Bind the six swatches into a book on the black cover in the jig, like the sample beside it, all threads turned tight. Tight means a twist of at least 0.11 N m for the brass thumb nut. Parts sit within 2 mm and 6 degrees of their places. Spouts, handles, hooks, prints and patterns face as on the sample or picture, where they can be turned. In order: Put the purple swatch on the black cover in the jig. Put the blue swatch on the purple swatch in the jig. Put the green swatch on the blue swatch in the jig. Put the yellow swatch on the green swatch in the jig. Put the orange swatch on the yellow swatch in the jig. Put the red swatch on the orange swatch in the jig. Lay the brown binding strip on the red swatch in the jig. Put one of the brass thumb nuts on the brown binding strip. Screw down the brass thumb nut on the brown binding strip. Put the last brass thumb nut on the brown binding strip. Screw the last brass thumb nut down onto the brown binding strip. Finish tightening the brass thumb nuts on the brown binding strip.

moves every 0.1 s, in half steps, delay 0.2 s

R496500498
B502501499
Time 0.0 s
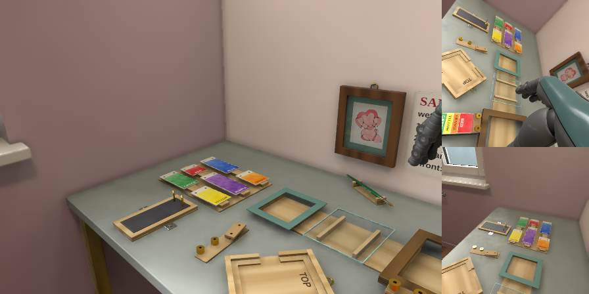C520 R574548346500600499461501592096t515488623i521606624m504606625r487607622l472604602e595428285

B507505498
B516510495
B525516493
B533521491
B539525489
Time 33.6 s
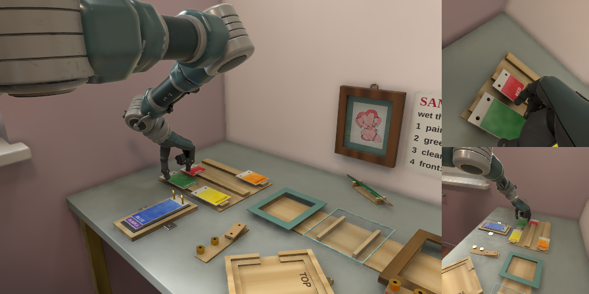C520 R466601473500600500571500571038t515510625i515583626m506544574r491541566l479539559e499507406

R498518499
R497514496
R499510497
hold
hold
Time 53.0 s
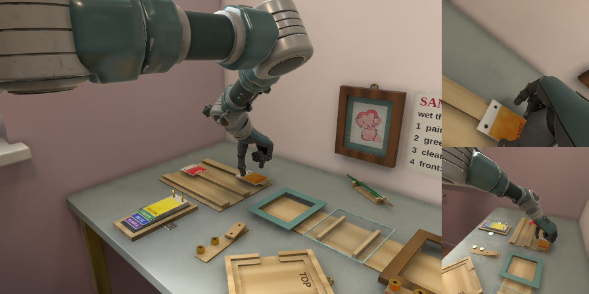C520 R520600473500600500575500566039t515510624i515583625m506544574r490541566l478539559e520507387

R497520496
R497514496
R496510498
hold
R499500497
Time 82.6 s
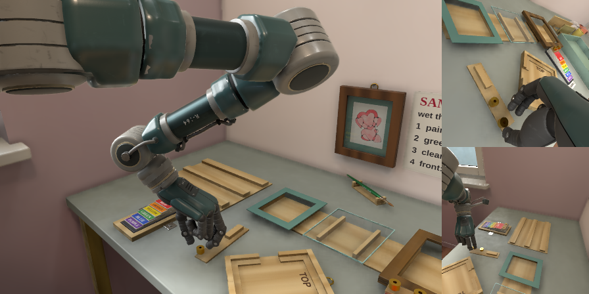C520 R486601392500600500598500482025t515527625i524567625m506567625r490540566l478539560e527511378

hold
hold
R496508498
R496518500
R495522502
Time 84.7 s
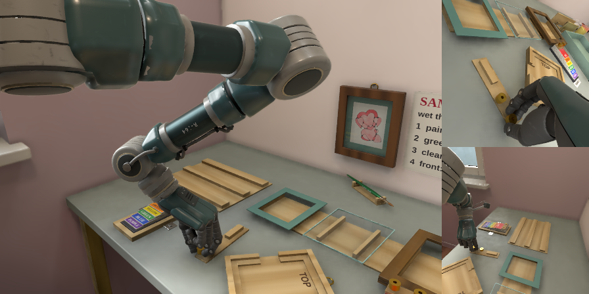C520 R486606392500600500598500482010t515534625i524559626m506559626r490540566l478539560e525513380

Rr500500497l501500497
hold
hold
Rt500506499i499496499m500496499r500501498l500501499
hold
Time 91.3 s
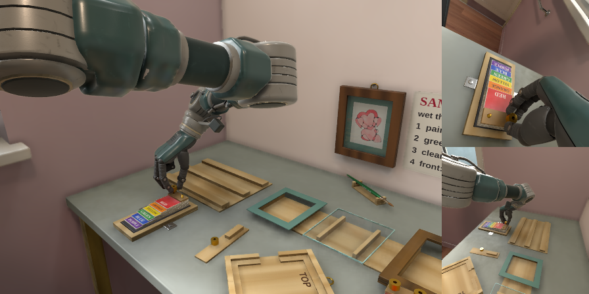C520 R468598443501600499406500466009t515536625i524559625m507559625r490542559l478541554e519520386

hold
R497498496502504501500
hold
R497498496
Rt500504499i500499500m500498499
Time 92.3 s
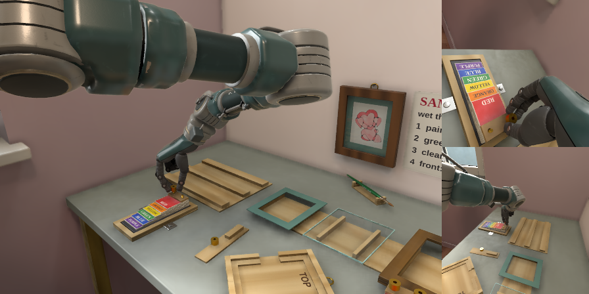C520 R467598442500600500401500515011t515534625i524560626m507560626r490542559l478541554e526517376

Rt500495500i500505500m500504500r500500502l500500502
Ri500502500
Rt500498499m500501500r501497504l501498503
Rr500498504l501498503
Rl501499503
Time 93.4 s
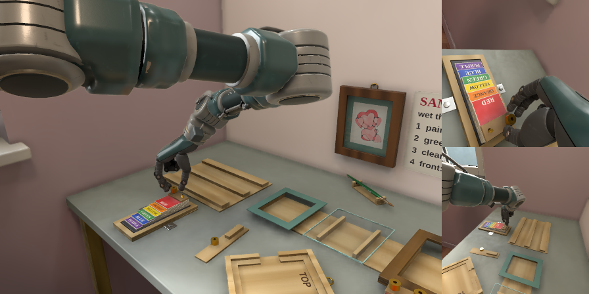C520 R468597442500600500401500514021t515529624i524565626m507564626r490540566l478539560e526517376

R495494502503390499500
R496496498500388500500
R497496496501388498500
R497498496501388498500
R498498499501388498500
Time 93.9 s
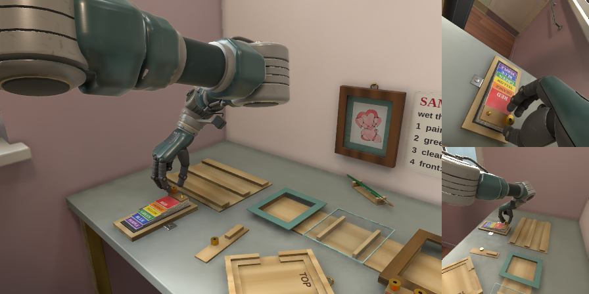C520 R467597443499600500424500435021t515529624i524565626m507564626r490540566l478539560e515521390

R498500499501388498500e439492548
R498500499502388496500
R499500497504388497500
R499500497501388498500
R499500497501388498500
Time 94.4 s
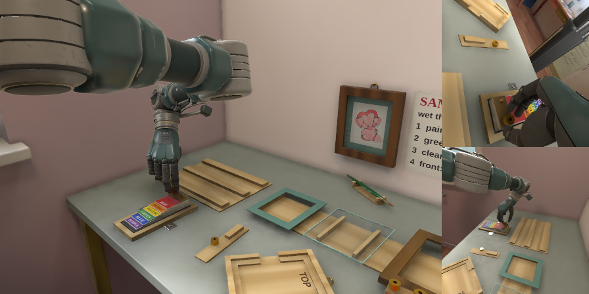C520 R467597444500600500511500401021t515529624i524565626m507564626r490540566l478539560e500521403

R496498498501388498500
R496498498503388499500
R497500496503390499500
R497500496501390498500e525472490
R497498496501390498500
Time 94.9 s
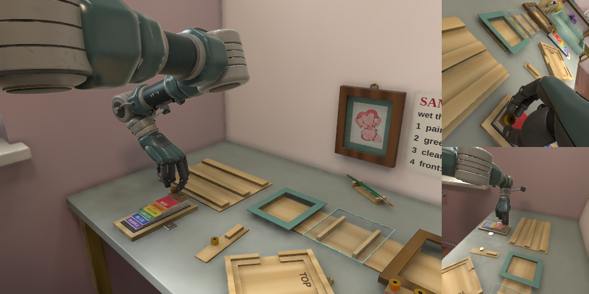C520 R467596444500600500589501454021t515529624i524565626m507564626r490540566l478539560e498517405

R496498498502390501500
R499500497502390501500
R499498497503390499500
R500498496503390499500
R499498497502390501500e566474437
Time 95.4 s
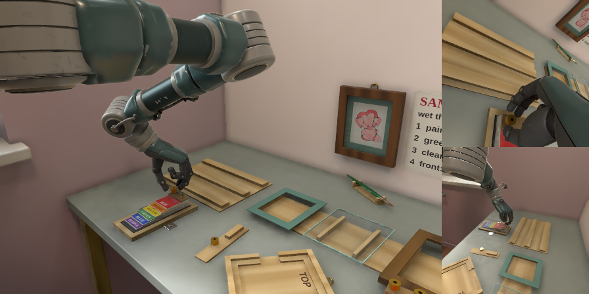C520 R467597444500600500588500548021t515529624i524565626m507564626r490540566l478539560e508510399

R499498497502388501500
R499498497502388501500
R501498498502390501500
R503498499502414501500t500505500i499494500m500494500e539494443
R502500501504454502500
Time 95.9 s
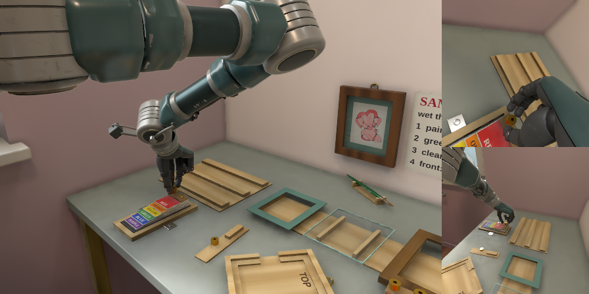C520 R466597443500600499510501600021t515529624i524565626m507564626r490540566l478539560e523504384

Ri500494500
R498502499t500501500i500499500m500498499e503506495
Rt500503499i500499499m499498498r500500498l501500498e504510493
R499502497r500500497
R499502497498524499500t500505499i500497499m500496499l501500497
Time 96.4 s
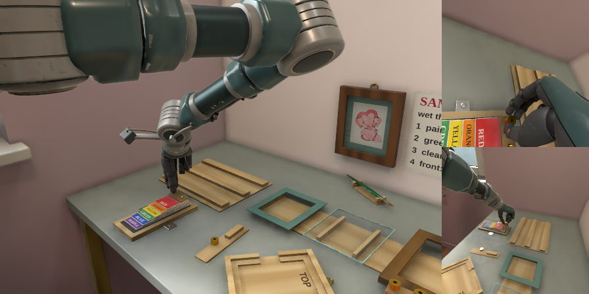C520 R466597443500600500480500598012t515533625i524559626m507560626r490540566l478539560e528504376

R498502499498564499500t500504499r500501498
R498504499498598499500r500501498l500501498
R498504499500610500500t501504499r500501498e450522567
R496502498498612499500t501506499r500501498l500501498
R498502499498612499500r500501498e431520573
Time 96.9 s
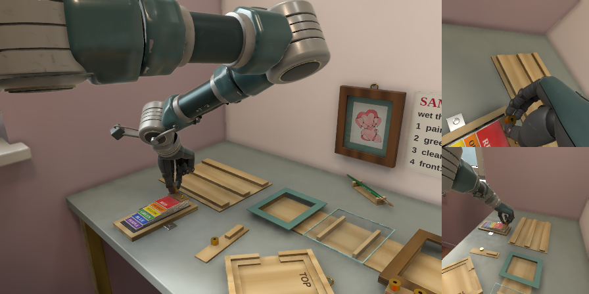C520 R466597443499600500527500596009t514534624i524557625m507559625r490541562l479540556e525508381

R498502499498614499500l500500498
R498502499498614499500t502505499
R499502497496614498500
R499502497496612498500
R499502497498612499500
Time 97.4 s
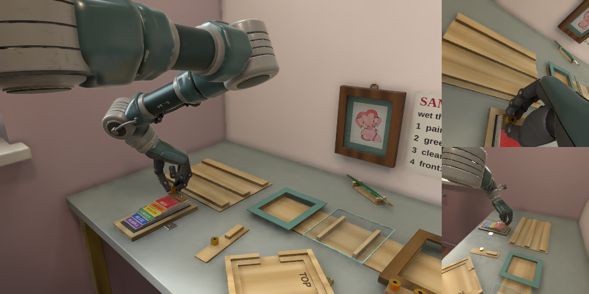C520 R467597444499600501595501532009t514534624i524557625m507559626r490542560l478540554e509514397

R499502497498612499500e457518524
R499502497497612501500e464500523
R498500499497614501500
R499500497499614502500e485510508
R499500497499614502500
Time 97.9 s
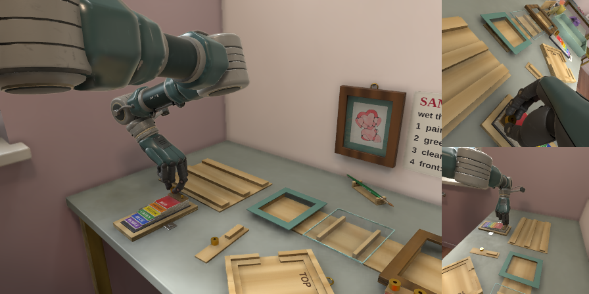C520 R467597444500600500580500440009t515534624i524557625m507559626r490542559l478540553e498518404

R499500497499612502500
R499500497497612501500
R499500497497612501500t502506498i499498499r500500499
R499498497500614500500
R501498498500614500500
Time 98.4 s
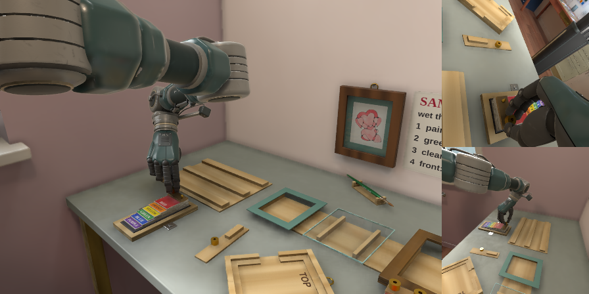C520 R467597443500600500496500400009t515534624i524557625m507559626r490542559l478540553e499521403

R501498498499614502500
R499498497499612502500
R499498497499612502500
R498498499499614502500
R498498499500614500500
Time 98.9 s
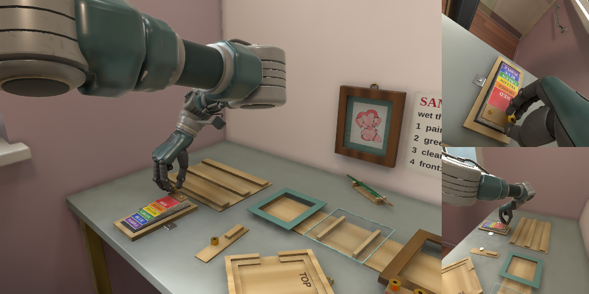C520 R467598443501600500415500448009t515534624i524558625m507559626r490542559l478540553e513522391

R498496499502590501500
R498496499501548503500
hold
R497498501502502501500
hold
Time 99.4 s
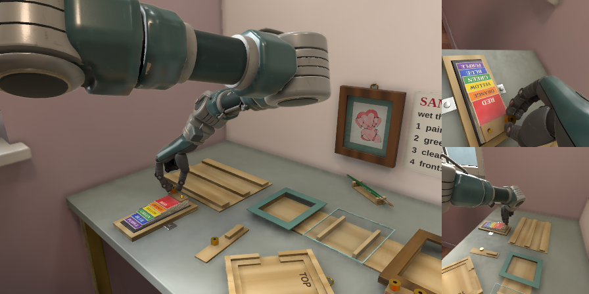C520 R467598442500600499401500515009t515535624i524558625m507559626r490542559l478540553e526518376

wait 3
R499498497t501502500i500498500m500498500
Rt499500500i500499500m500499500
Rt500499500i500501500m500501500
Rt500498500i500502500m500502500
Rt500498500i500503500m500503500
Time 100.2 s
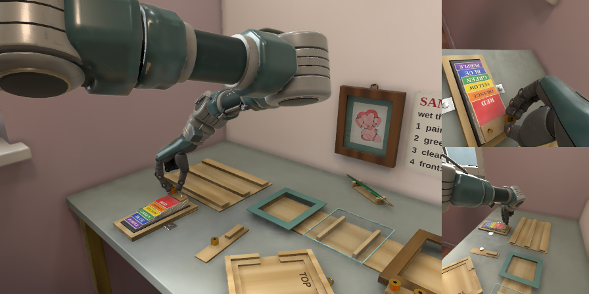C520 R467598443500600500401500515010t515534624i524558625m507560626r490542559l478540553e526517376

Rt500497500i500503500m500503500
Ri500503500m500504500r500500501l500500501
Ri500503500m500502499r500498503l500500502
Rt500499500r500499505
Rr500499505l500500502
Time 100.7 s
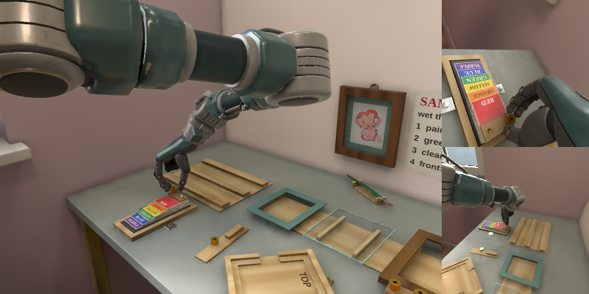C520 R467598443500600500401500515018t515530624i524562625m507564626r490542559l478540554e526517376

Rt500499500r500501503
Rr500500502l500500502
R497496496500476500500
R497494496501436498500i500501500l500500502
R496494500501402498500r500500501
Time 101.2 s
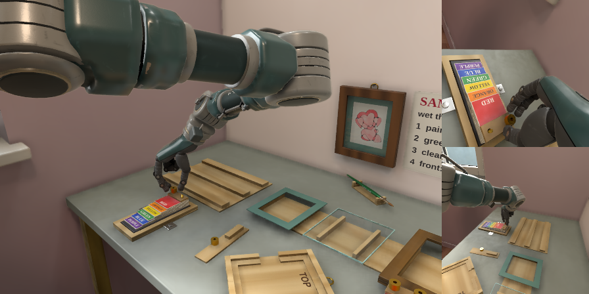C520 R467598443500600500401500514020t515529624i524564625m507565625r490541565l478540557e526517376

R497496501501390498500l501499502
R498496499502388501500
R499498497502388501500
R500500496501388498500
R499500497502388496500
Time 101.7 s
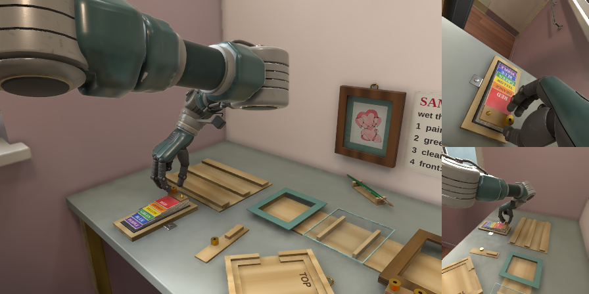C520 R467597443499600501424500435020t515529624i524565625m507565625r490540566l479539559e514523390

R498500499502388496500e439490548
R498500499501388498500
R499498497501388498500
R497500496501388498500
R496498498504388497500e484472519
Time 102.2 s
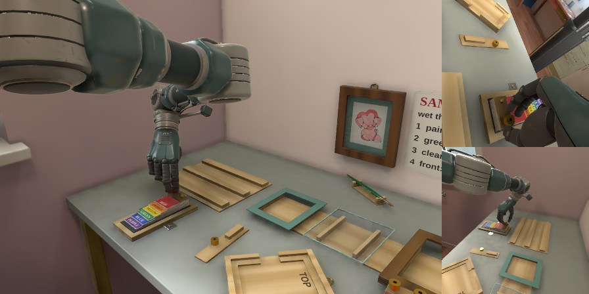C520 R467597444499600500511500401021t515529624i524565625m507565625r490540566l479539559e500522402

R496500498503388499500
R499498497501390498500e507466504
R498500495501390498500
R497498496503390499500
R497500496501390498500
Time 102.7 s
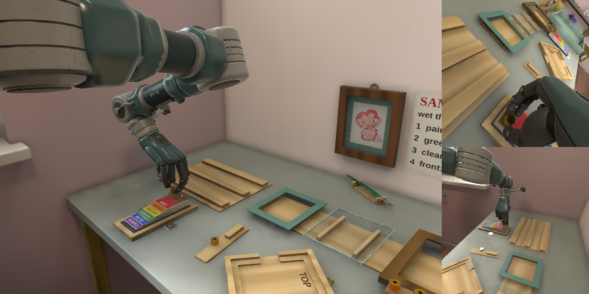C520 R467597444500600500589500454021t515529624i524565625m507565625r490540566l479539559e498516405

R499498497501390498500
R499500497500390500500
R499498497502390501500
R499498497502390501500
R497498496502388501500
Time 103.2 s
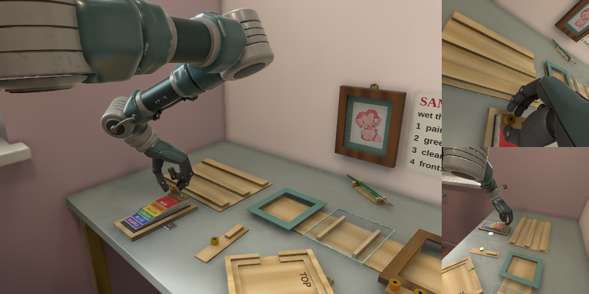C520 R467597443500600499588500547021t515529624i524565625m507565625r490540566l479539559e507509400

R499498497502388501500
R499498497502390501500
R501498498504390502500e556496423
R500498500504412502500t500505500i500495500m500495500
R504500500504454502500
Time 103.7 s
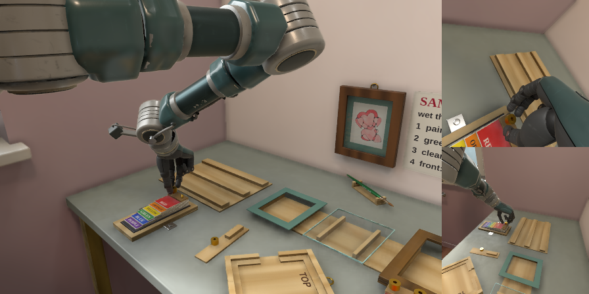C520 R466597443500600499510501599021t515529624i524565625m507565625r490540566l479539559e523505384

R499502502i500495500m500495500
R498504499500500500500i499499500m499498500
Rt500505498i499498499m499497498r500500498l500500498
R501500498r500500497
R501502498500524500500t501506499i500498500m500497499l501500497
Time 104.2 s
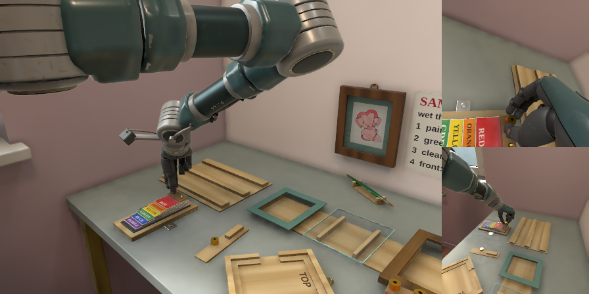C520 R466597443500600500480500598012t515533624i524560625m506560626r490540566l479539559e528505377

R500502500498566499500t500504499r500500497
R498502499498598499500m500498500r500500497l500501498
R498502499498610499500m500497499
R498502499500612500500t501505499r500501498l500501499
R498502499498614499500l500500499e435524569
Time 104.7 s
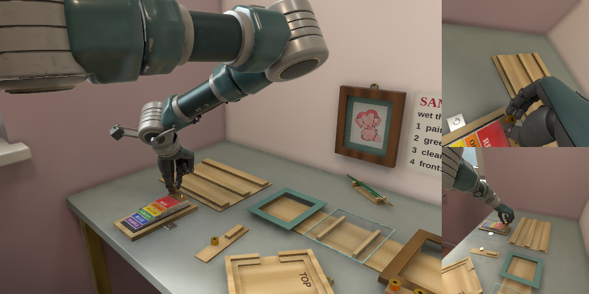C520 R466597443500600500526500596010t515534624i524559625m506560625r490540562l479540556e524507382

R499502497498614499500r499501498
R498500499498614499500l500500499
R499500497498612499500
R499500497496612498500
R499500497496612498500
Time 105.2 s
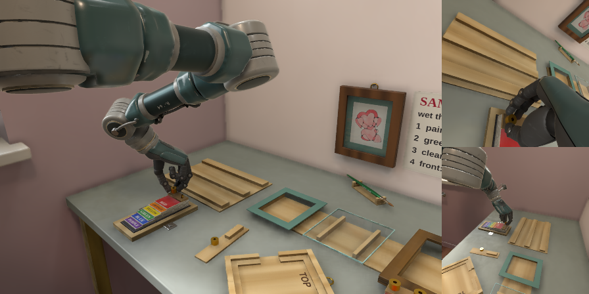C520 R467597444499600501595501532010t514534624i524558625m506560625r490541559l478540554e509514397

R499500497498612499500e456516525
R499500497498612499500e466506519
R499500497497612501500e474494516
R499500497499612502500
R501498498500612500500i499498499
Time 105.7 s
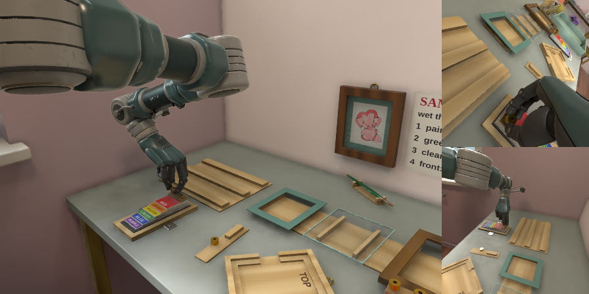C520 R467598444500600500579500439010t514534624i524559625m506560625r490541559l478540554e498519404

R499498497498610499500e510510489
R499498497497610501500
R499498497499610502500
R502498496500612500500
R502498496500610500500
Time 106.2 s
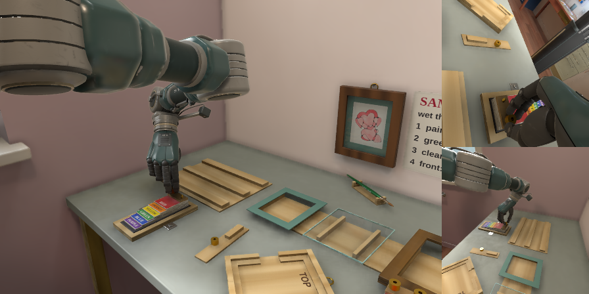C520 R467598443500600500494500400010t514535624i523559625m506560625r490541559l478540554e499520403

R500496496499610502500
R497496496499610502500
R499496497500612500500
R499498497500612500500
R497498496500610500500
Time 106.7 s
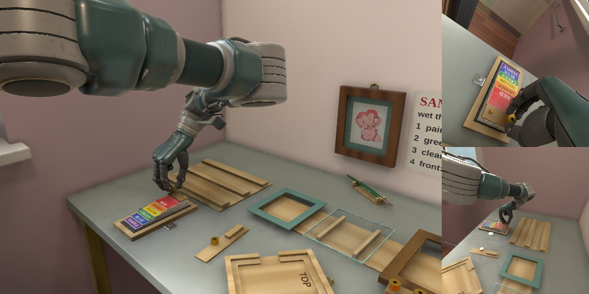C520 R467598443500600500414500448010t514535624i523559625m506560625r490541559l478540554e514521391

R497496496501586503500
R497496496501546503500
Rt502503499
Rm500498499
Rr500500501
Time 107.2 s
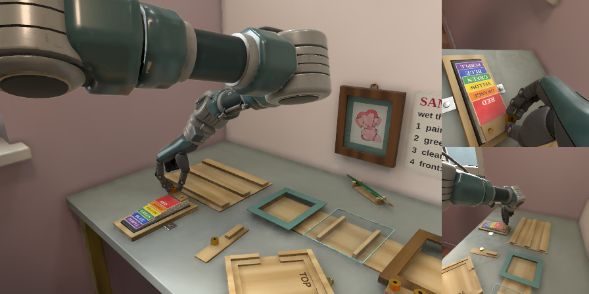C520 R467598443500600500401500515010t515535624i523559625m506560625r490541559l478540554e526517377

Rt501502500i500498500m500499500
Rt500501500i500499500r500500501
Rt500499500i500501500m500501500r500500499
Rt500499500i500502500m500501500r500500499
Rt500498500i500502500m500502500
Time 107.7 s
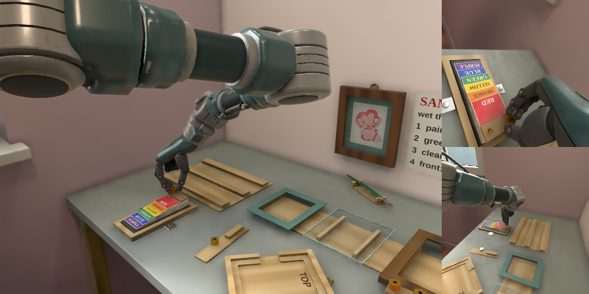C520 R467598443499600500401499515011t515534624i524559626m506560626r490541560l478540554e526517376

Rt500498500i500503500m500503500
Rt500497500
Ri500503500m500503500r500500502l500500502
Rr500500503
Rr500500504
Rl500500502
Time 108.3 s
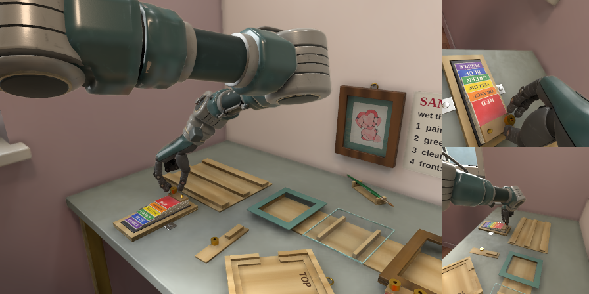C520 R467598443499600500401499515019t515530624i524564626m506564626r490541560l478540555e526517376

Rr500500502
R499496497501494498500t500499500r500500502
R499496497501458498500r500500502l501500502
R496496498503416499500
R496496500502392501500r500499501
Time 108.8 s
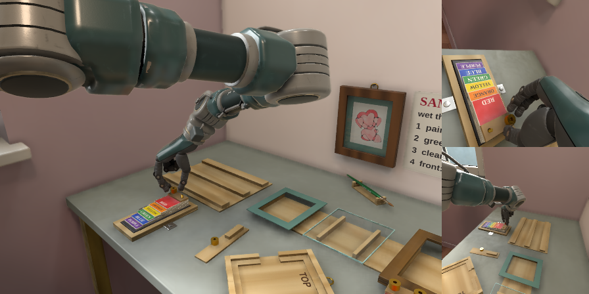C520 R467597443500600500401500511020t515529624i524564626m506565626r490541564l478540557e526517377

R497496501500388500500r500499501l500499501
R498496499501388498500
R499498497501388498500
R499498497501388498500l501500500
R499498497501388498500
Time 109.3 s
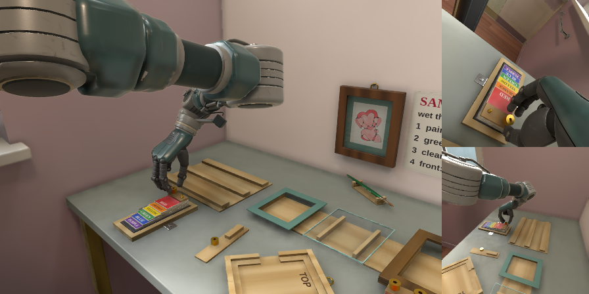C520 R467597443500600500431500428021t515529624i524564626m506565626r490540566l478539559e513522392

R498500499503386499500
R499500497503386499500
R497500496502388496500e468482524
R496498498502388496500
R496498498501388498500
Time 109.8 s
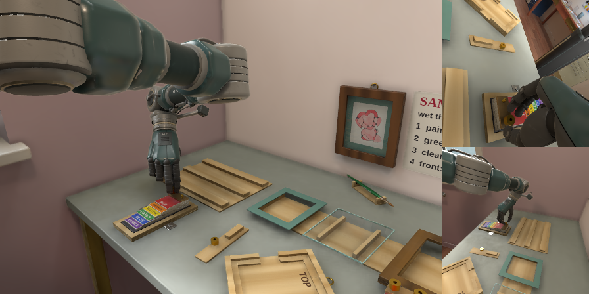C520 R467597443499600500522500402021t515529624i524564626m506565626r490540566l479539559e499522403

R499500497501388498500
R499500497503390499500
R497500496503390499500
R496498498502390501500
R497498496501388498500
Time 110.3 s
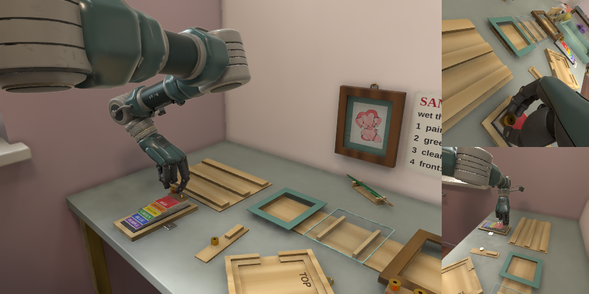C520 R467597444500600500593500464021t515529624i524564626m506565626r490540566l479539559e499517404

R499498497501388498500e547468472
R497500496503388499500
R499498497502390501500
R499498497502390501500
R499498497502390501500
